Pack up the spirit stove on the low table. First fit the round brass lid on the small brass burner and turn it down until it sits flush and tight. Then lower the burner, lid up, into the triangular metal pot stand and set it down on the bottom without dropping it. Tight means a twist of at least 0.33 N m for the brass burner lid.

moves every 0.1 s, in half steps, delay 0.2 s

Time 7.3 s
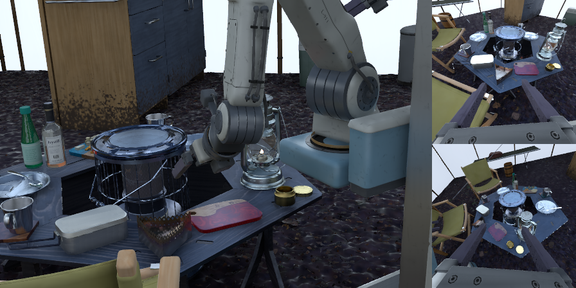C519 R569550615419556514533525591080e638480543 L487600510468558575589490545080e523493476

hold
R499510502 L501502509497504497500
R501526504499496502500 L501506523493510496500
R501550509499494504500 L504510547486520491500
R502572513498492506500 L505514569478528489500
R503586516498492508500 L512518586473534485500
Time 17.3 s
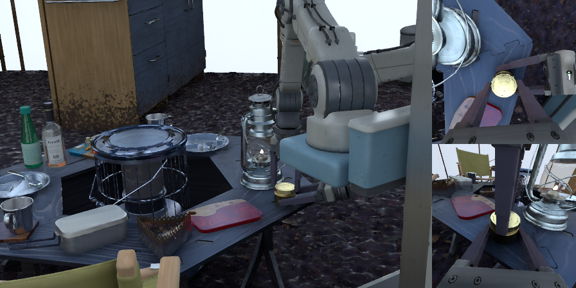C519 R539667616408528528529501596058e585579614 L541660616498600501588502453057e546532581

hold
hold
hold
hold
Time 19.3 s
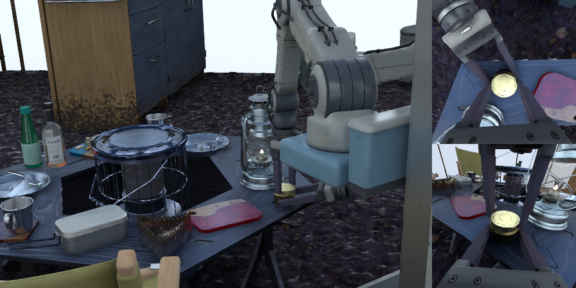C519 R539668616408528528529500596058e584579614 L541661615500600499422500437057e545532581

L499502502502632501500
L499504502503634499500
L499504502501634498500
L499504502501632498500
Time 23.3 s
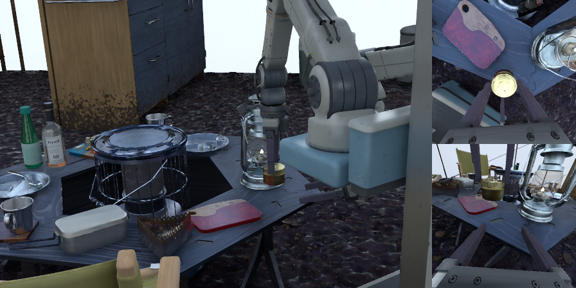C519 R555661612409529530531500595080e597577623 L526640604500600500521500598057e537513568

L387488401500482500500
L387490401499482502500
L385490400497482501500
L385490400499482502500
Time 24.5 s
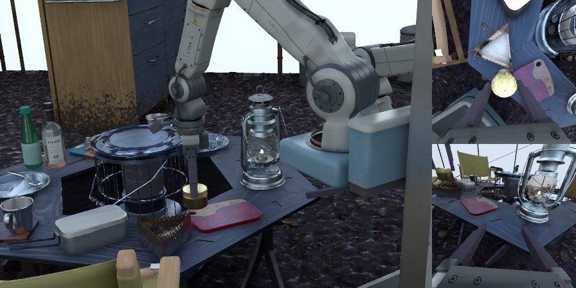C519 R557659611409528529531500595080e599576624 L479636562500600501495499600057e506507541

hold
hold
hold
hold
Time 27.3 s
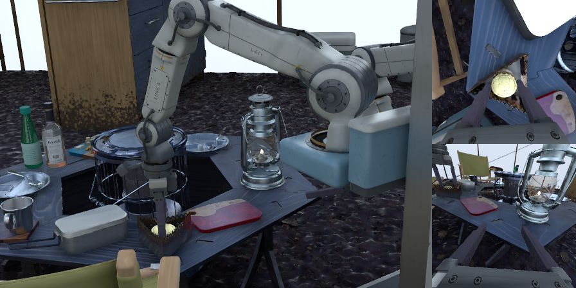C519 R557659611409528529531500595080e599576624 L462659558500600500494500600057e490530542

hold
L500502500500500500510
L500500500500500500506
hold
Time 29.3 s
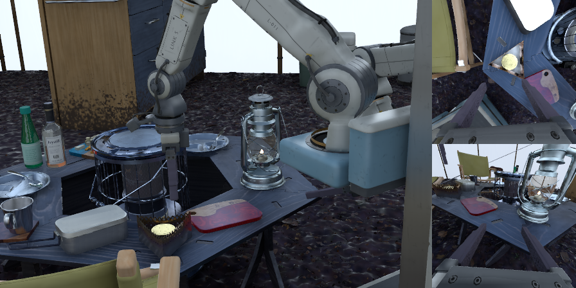C519 R557659611409528529531500595080e599576624 L471631553500600500494500600080e505504534

hold
hold
hold
hold
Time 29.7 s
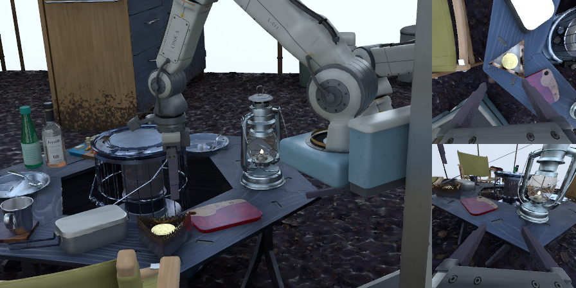C519 R557659611409528529531500595080e599576624 L471631553500600500494500600080e505504534

hold
hold
hold
hold
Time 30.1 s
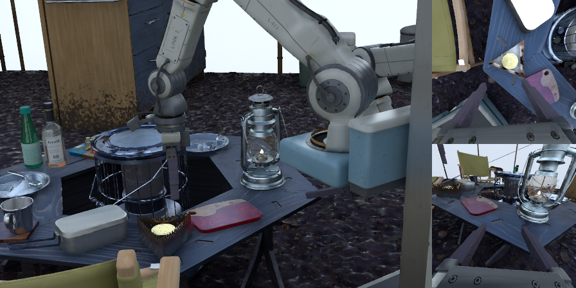C519 R557659611409528529531500595080e599576624 L471631553500600500494500600080e505504534

hold
hold
hold
hold
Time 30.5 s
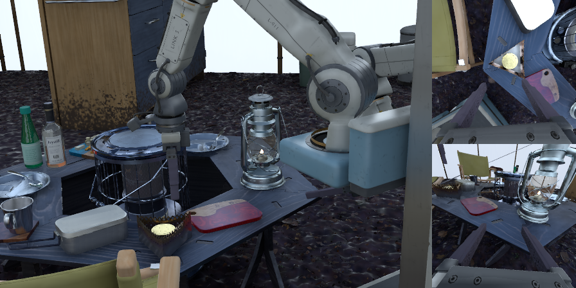C519 R557659611409528529531500595080e599576624 L471631553500600500494500600080e505504534

hold
hold
hold
hold
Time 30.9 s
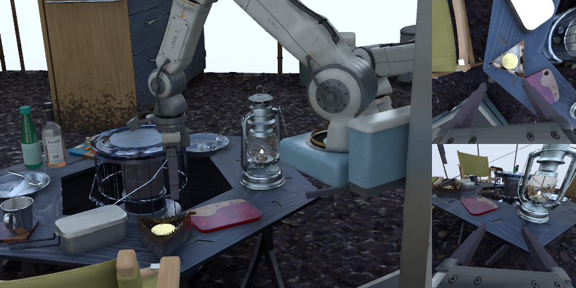C519 R557659611409528529531500595080e599576624 L471631553500600500494500600080e505504534

done
